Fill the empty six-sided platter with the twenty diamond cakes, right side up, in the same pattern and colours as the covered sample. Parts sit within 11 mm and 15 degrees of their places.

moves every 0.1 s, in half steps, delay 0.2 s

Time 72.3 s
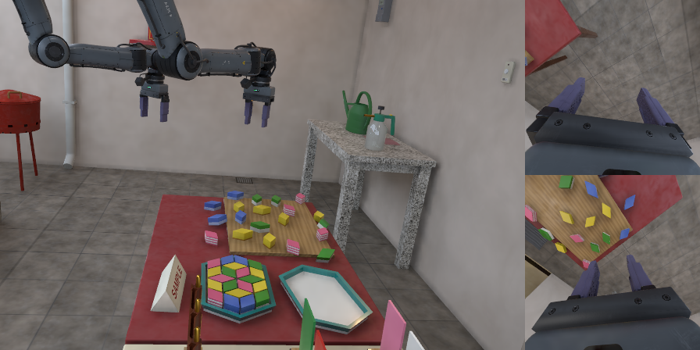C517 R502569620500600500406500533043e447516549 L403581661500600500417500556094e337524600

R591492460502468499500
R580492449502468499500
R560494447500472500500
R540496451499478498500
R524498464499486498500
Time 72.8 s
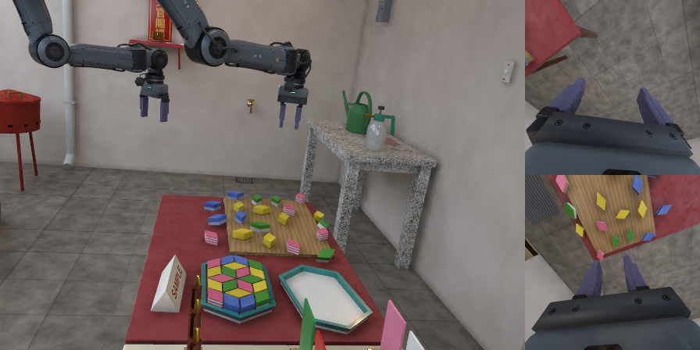C517 R526567614499600500400499506040e463506550 L404581661500600500417500556094e337524600

R513498476500492500500
R508498488
R502500496500498500500
hold
hold
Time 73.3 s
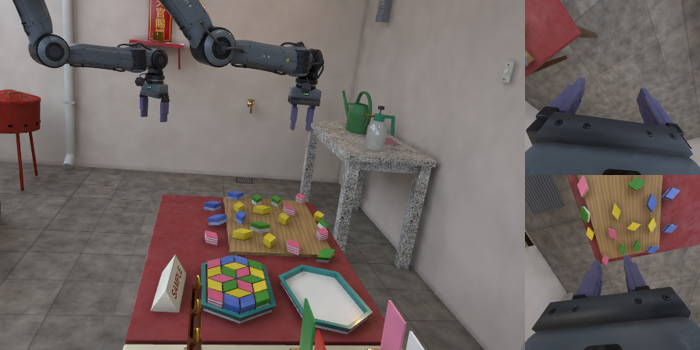C517 R535566603500600500400500490040e466506546 L404581661500600500417500556094e337524600

hold
R500504500 L500504500
R500514500e499514498 L500514500e500514500
R500522500e499528498 L500524500e500526500
R497530500e498536501 L499530498e500534500
R500538500e500538500 L500536500e500538500
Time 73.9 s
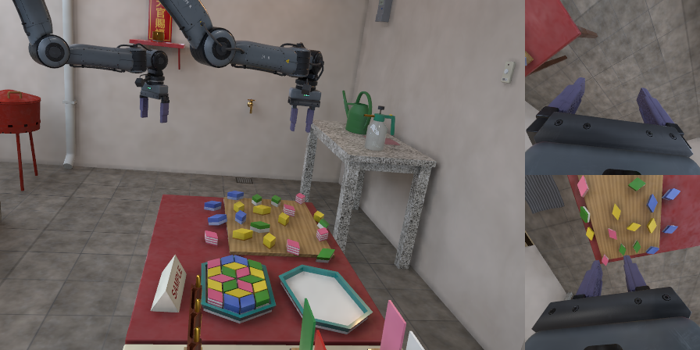C517 R535567603500600500401500490040e466507546 L404583661500600500417500556094e337525600

R500548500e502540499 L500546500e500540500
R500550500e502540499 L500552500e500540500
R500546500e502540499 L500548500e500540500
R501542502e500540500 L500540500e500540500
R501540502e500540500 L500538500e500540500
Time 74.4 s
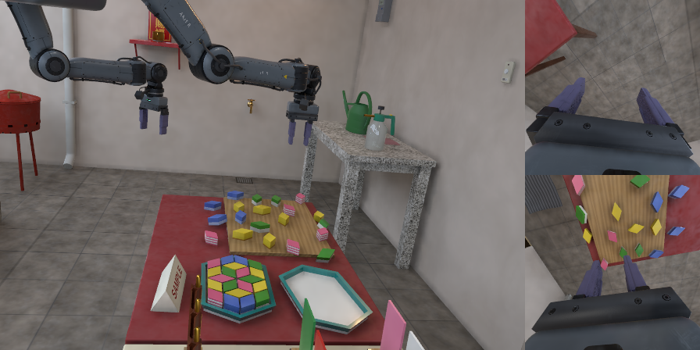C517 R535579603500600500401500490040e466518546 L403595661500600500417500556094e337536600

R500540500e500540500 L500540500e500540500
R499538498e499542498 L500540500e500540500
R500538500e499542498 L500540500e500540500
R500538500e500540500 L500538500e500540500
R500540500e502540499 L500540500e500540500
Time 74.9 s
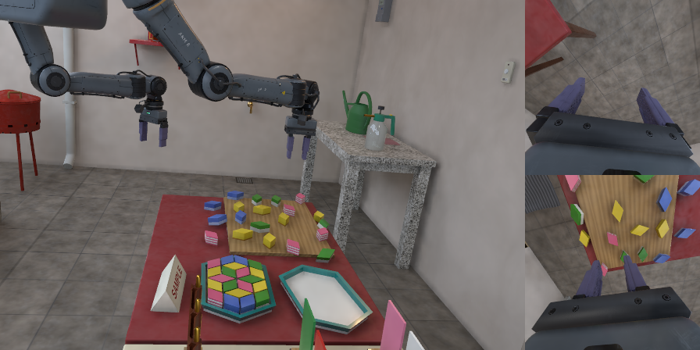C517 R535590603500600500401500490040e466529546 L403606661500600500417500556094e337547600

R500540500e500540500 L500540500e500540500
R500540500e500540500 L500540500e500540500
R500538500e500540500 L500538500e500540500
R500540500e500540500 L500540500e500540500
R500540500e500540500 L500540500e500540500
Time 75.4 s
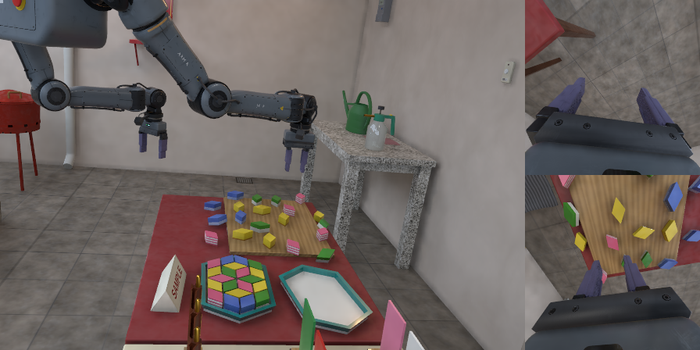C517 R535602603500600500401500490040e466540546 L403617661500600500417500556094e337558600

R500540500e500540500 L500540500e500540500
R500540500e500540500 L500540500e500540500
R500538500e500540500 L500538500e500540500
R500538500e500540500 L500538500e500540500
R500540500e500540500 L500540500e500540500
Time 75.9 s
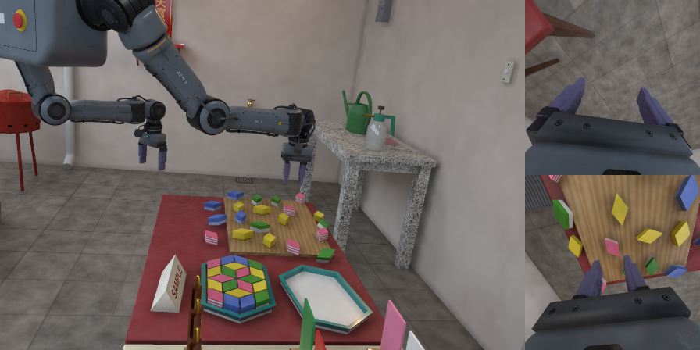C517 R535613603500600500401500490040e466552546 L404629661500600500417500556094e337569600

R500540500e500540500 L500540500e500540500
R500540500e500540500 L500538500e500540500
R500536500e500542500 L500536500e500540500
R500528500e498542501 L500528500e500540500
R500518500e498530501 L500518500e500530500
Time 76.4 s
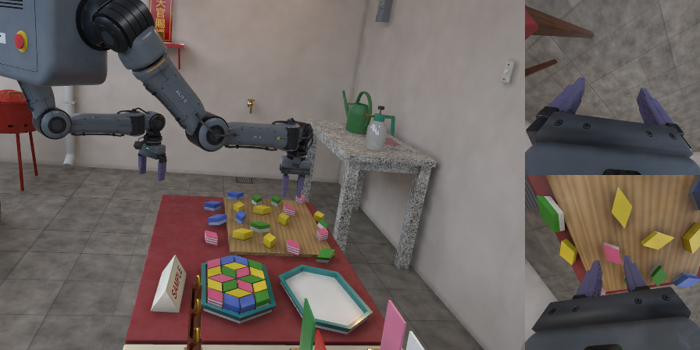C517 R535624603500600500401500490040e466563546 L404639661500600500417500556094e337581600

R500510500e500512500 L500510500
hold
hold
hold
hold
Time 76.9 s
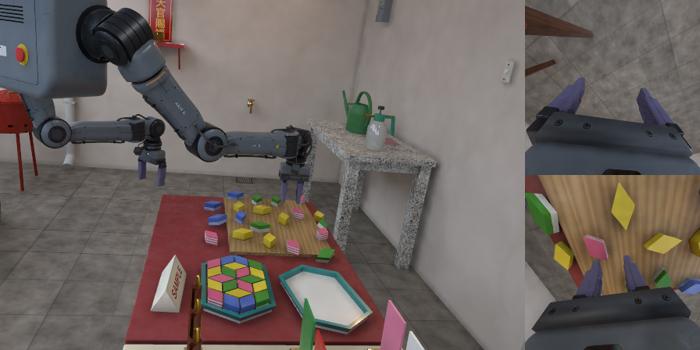C517 R535628603500600500401500490040e466569546 L404644661500600500417500556094e337587600

R506500495
R515500487
R526502478
R534502472500498500500
R534502472
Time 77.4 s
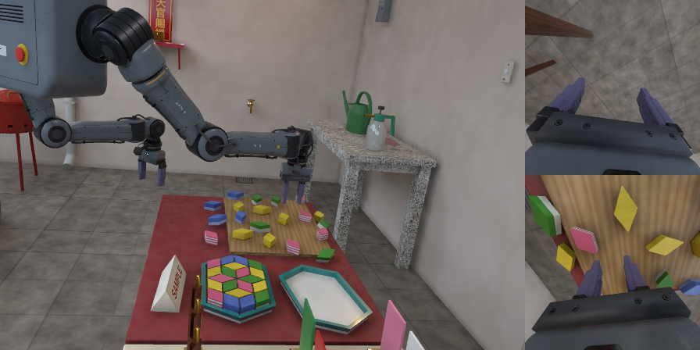C517 R536628602500600500401500490040e467569546 L403644661500600500417500556094e337587600

R528502477502498499500
R518502485
R512502490
hold
R502500499
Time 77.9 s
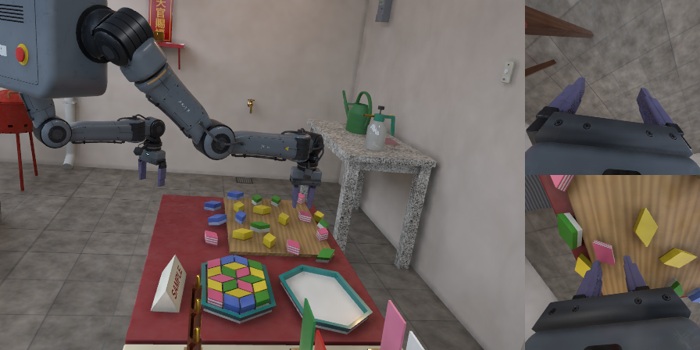C517 R544629595500600501401500488040e472566543 L404644661500600500417500556094e337587600

hold
hold
R505502496
R511504491497500500500
R514504488497502500500
R512504490
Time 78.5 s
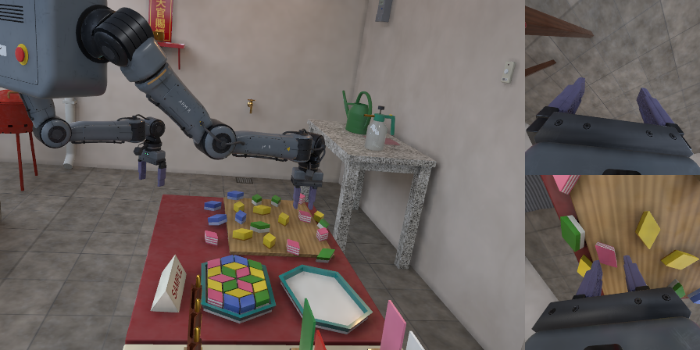C517 R545629594500600501401500488040e472566543 L403644661500600500417500556094e337587600

R505512493
R500516497
R498516501
R500512500
R500506500
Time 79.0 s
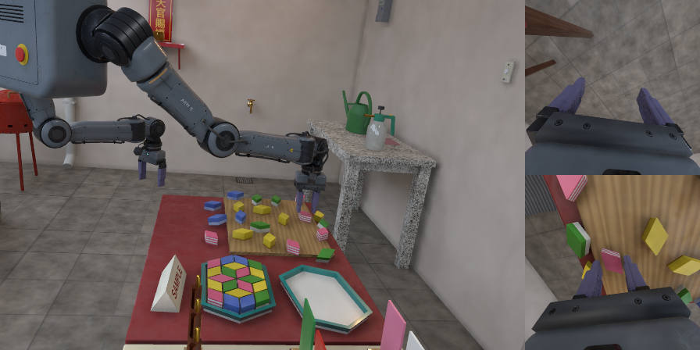C517 R547632592500600499401500489040e474564542 L404644661500600500417500556094e337587600

hold
hold
R500500500
R500500500500500500497
hold
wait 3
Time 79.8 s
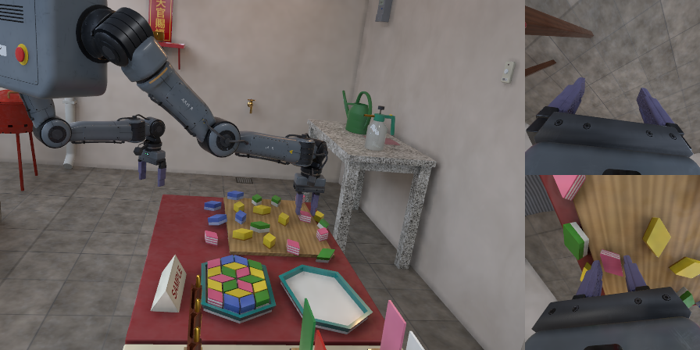C517 R547633592500600499401500489040e475564542 L404644661500600500417500556094e337587600

R500500500500500500497
hold
R500500500500500500497
hold
R500500500500500500497
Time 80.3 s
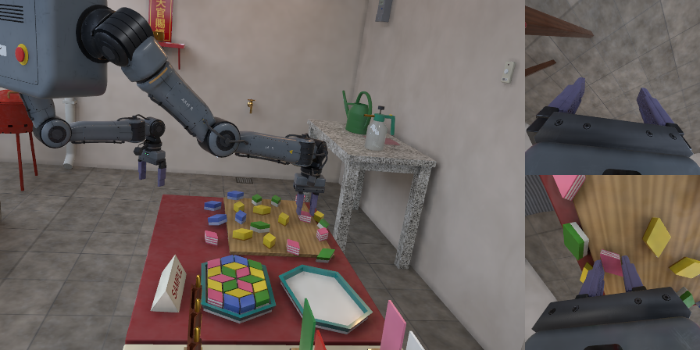C517 R547633592500600499401500489031e475564542 L404644661500600500417500556094e337587600

hold
hold
R500498500
R500484500500500500497
R500470494500502500500
R497462469500508500500
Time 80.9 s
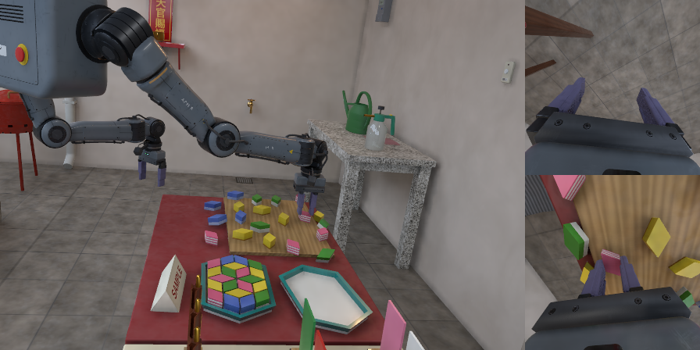C517 R547633592500600499401500489028e475564542 L403644661500600500417500556094e337587600

R490462438500516500500
R485476411498522501497
R483492396498526501500
R484500391500526500500
R484500391500526500500
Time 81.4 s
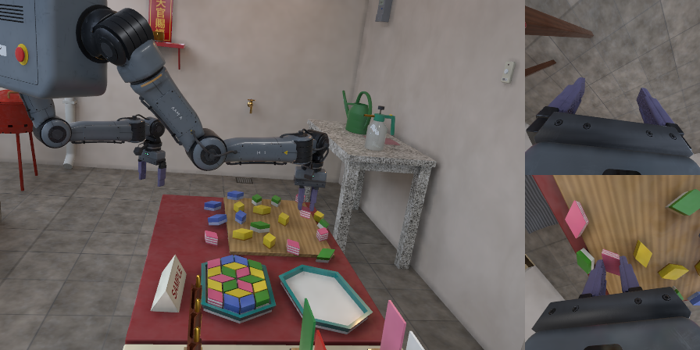C517 R545624580500600499400500500027e467572537 L403644661500600500417500556094e337587600

R482500392498526501500
R484500394498526501500
R484500394498526501497
R484500394498526501500
R484502394500526500500
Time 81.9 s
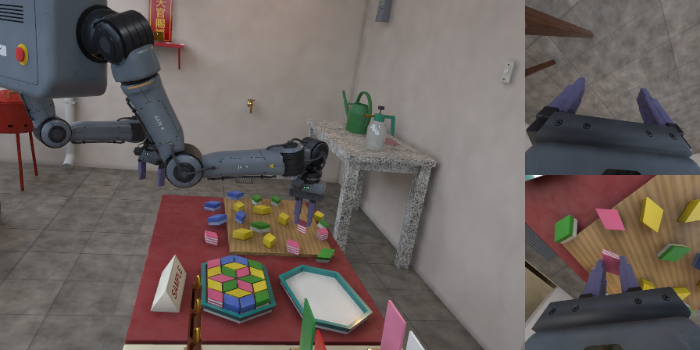C517 R540624550500600499403500525026e455582527 L403644661500600500417500556094e337587600

R484500394500526500500
R485500395498526501500
R485500395498526501500
R483500396500526500500
R484500404500524500500
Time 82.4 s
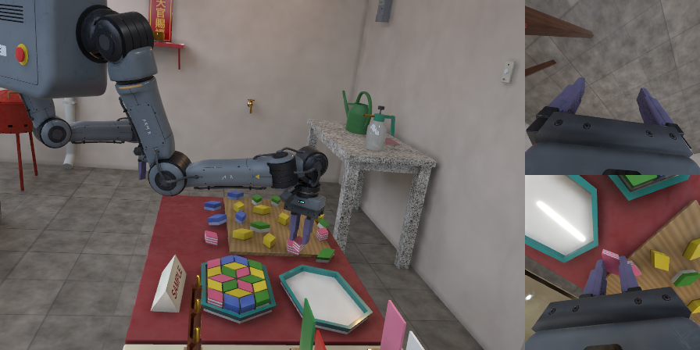C517 R535624517499600500414500551026e448586520 L403644661500600500417500556094e337587600

R487504419498520501500
R490506435498516501500
R494508458500510500500
R498510476499506498500
R498506488
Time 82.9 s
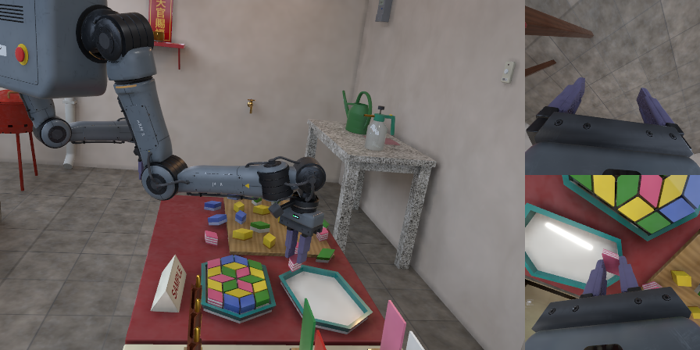C517 R531625494499600500425499567025e446587514 L404644661500600500417500556094e337587600

hold
hold
R501500502
R500500500498500501500
R497502497497500503500
R496508495495500504500
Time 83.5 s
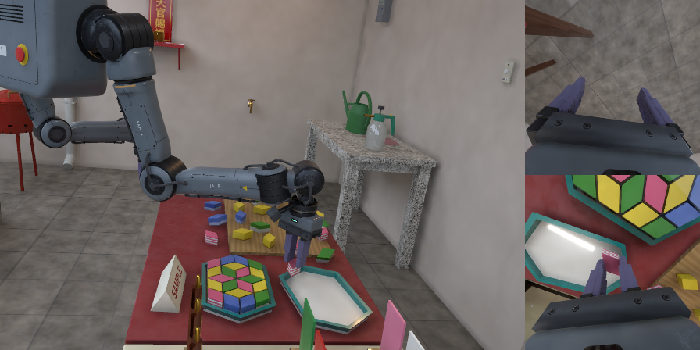C517 R531626492499600499427500568025e445587513 L404644661500600500417500556094e337587600

R499520496
R500530497
R499530498
R498524501
hold
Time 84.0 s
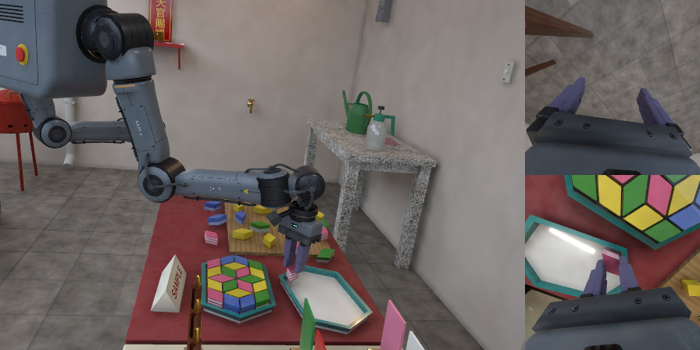C517 R530630491497600497427500568025e445587510 L404644661500600500417500556094e337587600

R500502500
hold
hold
R500500500500500500515
hold
hold
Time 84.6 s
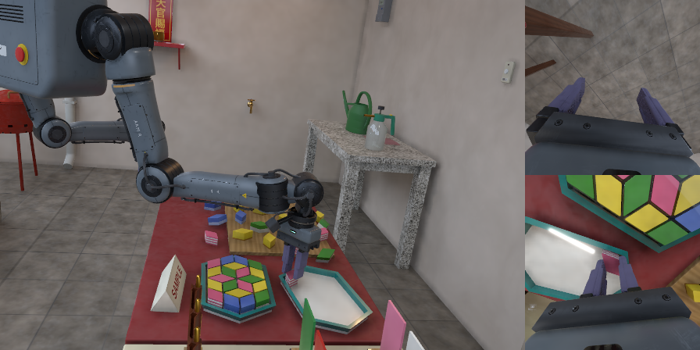C517 R530633491497600497427500568025e444587510 L404644661500600500417500556094e337587600

hold
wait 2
R501500502
R506492508
R514484517500498500500
R535482538500492500500
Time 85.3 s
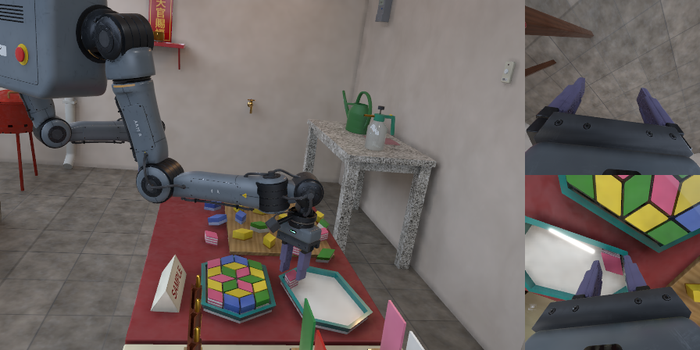C517 R530633491497600497427500568040e444587510 L404644661500600500417500556094e337587600

R552488558503488500500
R554492564516488497500
R547494562529488494500
R543496560535488494500
R543496558535488494500
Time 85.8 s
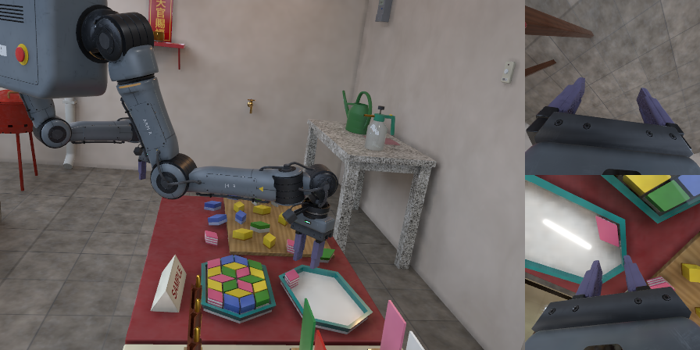C517 R539630501497600499422499563040e453584514 L404644661500600500417500556094e337587600

R545496556533488496500
R539496553531488497500
R532498544527490498500
R524500535521494498500
R518504524514496498500
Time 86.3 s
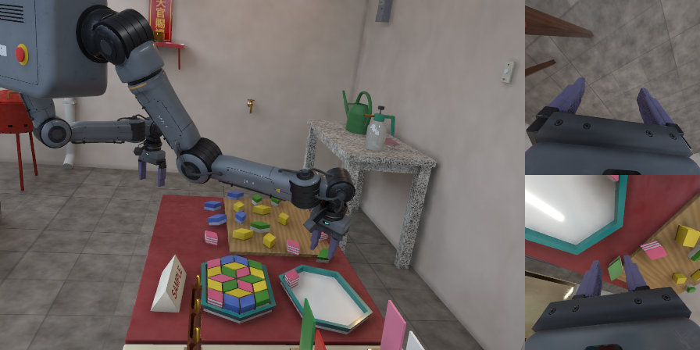C517 R552629519500594534415483549040e467576525 L404644661500600500417500556094e337587600

R512506514509496498500
R505502506
hold
hold
hold
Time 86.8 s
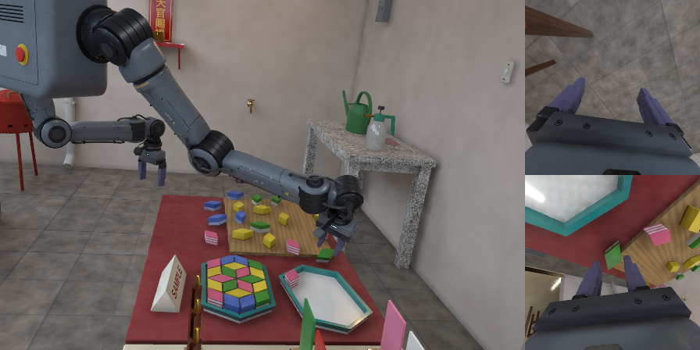C517 R557630525500589545412478543040e472572526 L404644661500600500417500556094e337587600

hold
hold
R499502498
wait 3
R500514506501502502500
R497528513
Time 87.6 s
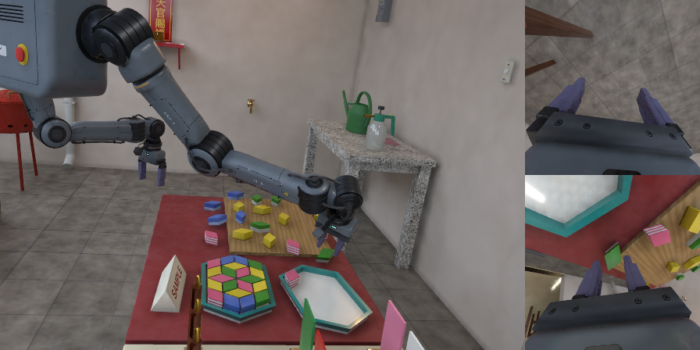C517 R557630525500589545412478543040e472572526 L404644661500600500417500556094e337587600

R499528514503502500500
R499522511
R500510506500500500500
R500502503
hold
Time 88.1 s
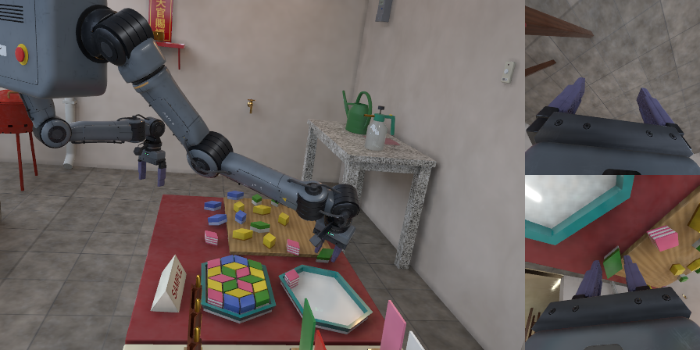C517 R556636528500588547413477543040e472572525 L403644661500600500417500556094e337587600

hold
hold
hold
R500500500500500500497
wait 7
R500500500500500500497
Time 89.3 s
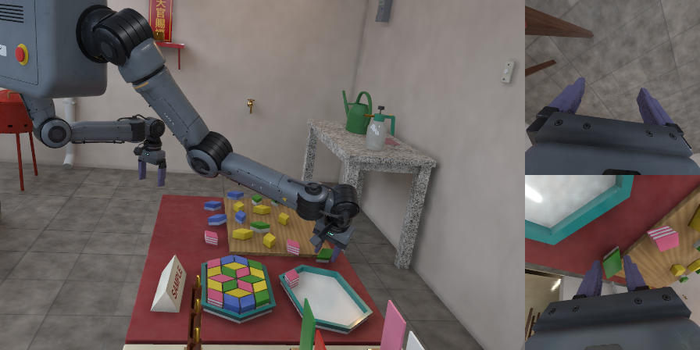C517 R556636528500589546413477543037e471572525 L404644661500600500417500556094e337587600

hold
R500500500500500500497
hold
R500500500500500500497
hold
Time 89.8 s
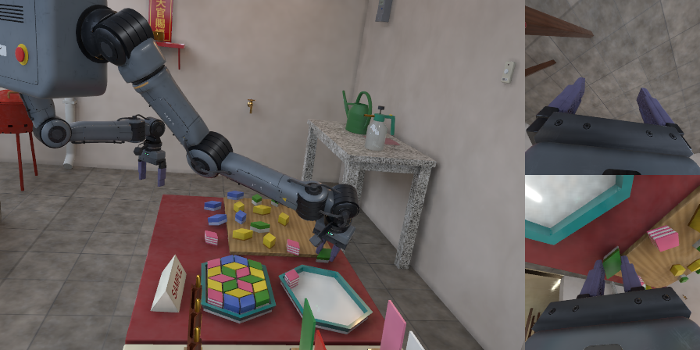C517 R556636528500589546413477543031e471572525 L404644661500600500417500556094e337587600

hold
R500500500500500500497
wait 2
R502492499
R502480499500500500497
R503470487494494500500
R503468466484488500500
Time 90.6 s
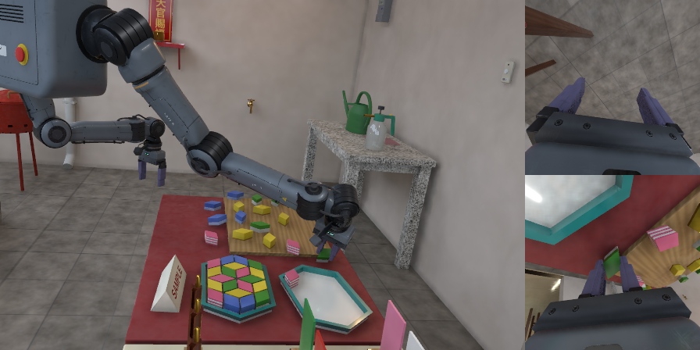C517 R556636528500589546413477543028e472572525 L403644661500600500417500556094e337587600

R507474447476484499500
R510486437472480498500
R508494435471478496497
R510498437472478495500
R511500436474478493500
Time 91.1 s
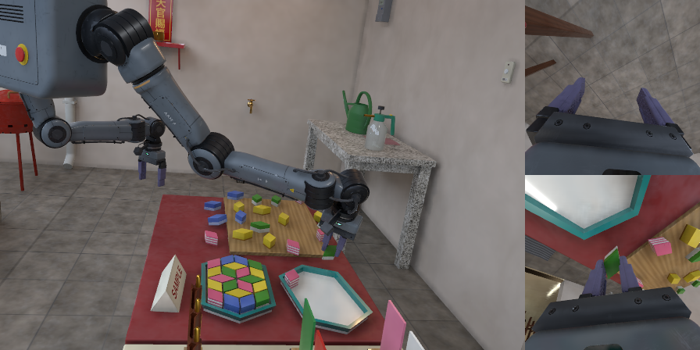C517 R558628517496595531408484536027e473572520 L404644661500600500417500556094e337587600

R511498436472480492500
R511498433477478491500
R513498429484472493500
R515498422491468495500
R517496418496466498500
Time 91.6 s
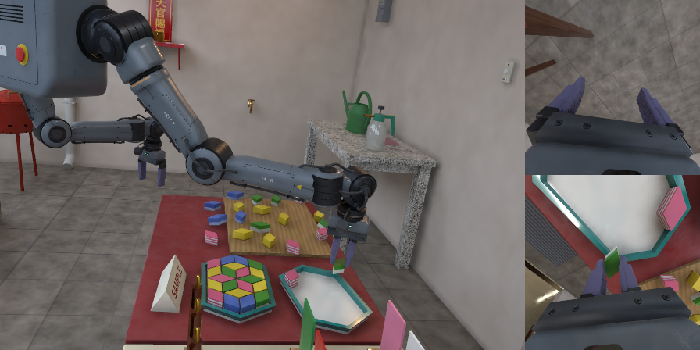C517 R561628499499600505402498518026e473572507 L404644661500600500417500556094e337587600

R515496419500466500500
R515496422500468500500
R512498430500470500500
R509498443500476500500
R506498458499482498500
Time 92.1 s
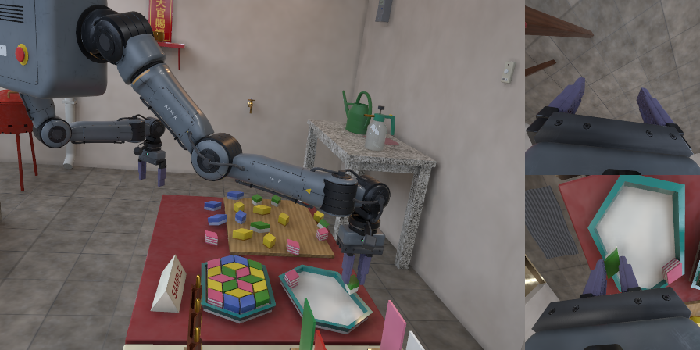C517 R565627477500600500401500486026e479563492 L404644661500600500417500556094e337587600

R505498472499488498500
R503500485500494500500
hold
hold
hold
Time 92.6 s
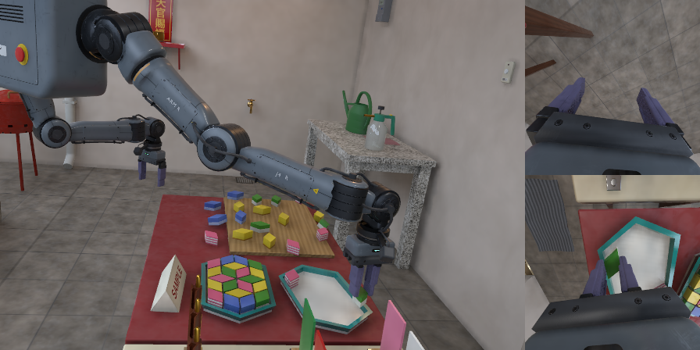C517 R566627466500600500404500471026e483556485 L403644661500600500417500556094e337587600

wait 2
R500504500
R498512501
R498524501
R499532498
R500530500
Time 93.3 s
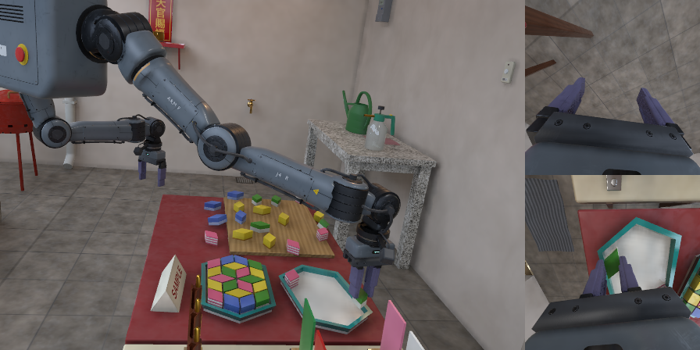C517 R566628466500600500404500471026e483556485 L404644661500600500417500556094e337587600

R501522502
R501512502
hold
hold
R500500500500500500514
